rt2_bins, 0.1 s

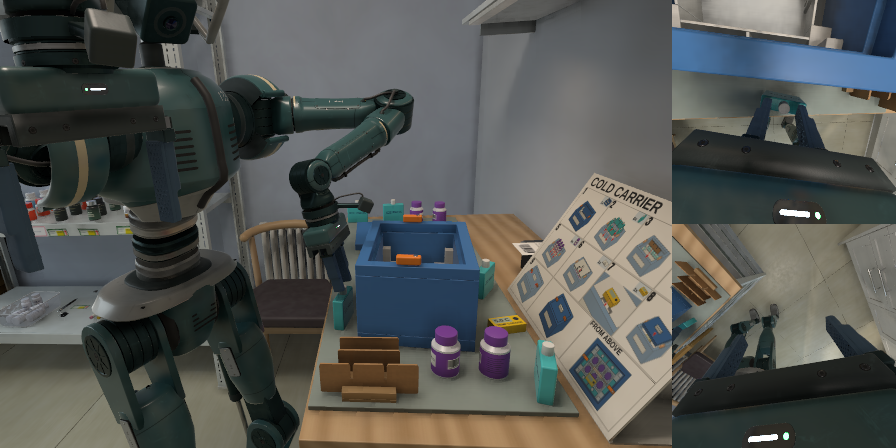R 354 -325 350, 0 0 -100, 0 -100 0, 110. L 317 116 99, 24 5 -97, 19 -98 0, 34. Base. Camera 676 -506 445, -48 82 -31, 87 49 -5

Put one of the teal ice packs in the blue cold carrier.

0 128 128 128 128 128 128 0 128 128 124 128 129 128 254 128 128 128
